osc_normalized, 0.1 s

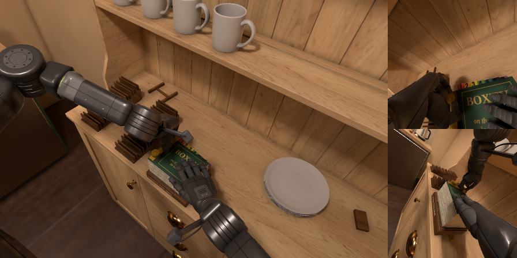R 392 -148 65, 18 21 -96, 59 76 27, 30, tips 56 104 74, 26 144 96, 4 154 101, -18 145 97, -40 123 85. L 498 -8 110, 0 1 -100, -98 -19 0, 9, tips 20 -29 106, 18 -63 108, 7 -44 63, -10 -42 56, -22 -42 51. Base. Camera 120 -296 726, 57 31 -76, 51 -86 3

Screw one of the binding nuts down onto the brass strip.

[0.000, 0.000, 0.000, 0.000, 0.000, 0.000, 0.69, 0.000, 0.000, 0.000, 0.000, -0.006, 0.008, 0.000, 0.000, 0.000, 0.000, 0.000, 0.000, 0.000, 0.000, 0.000, 0.000, -0.003, -0.001, -0.002, 0.003, -0.299, 1.00, 0.000, 0.000, 0.000, 0.000, 0.000, 0.000, 0.000, 0.000, 0.000, -0.006, -0.005, -0.004, 0.000, 0.000, 0.000, 0.000, 0.000, 0.000]
